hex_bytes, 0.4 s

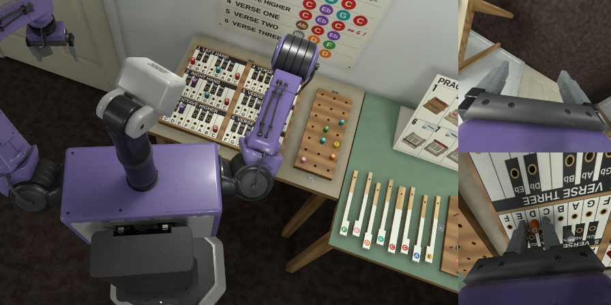R 255 1250 699, 0 100 0, -94 0 33, 29. L -425 1036 758, 0 100 0, -100 0 -8, 94. Base. Camera 1290, 7 91 41, 100 -8 0

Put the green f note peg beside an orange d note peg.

7EF7C870C800800800AFD800800800800800800000800800800
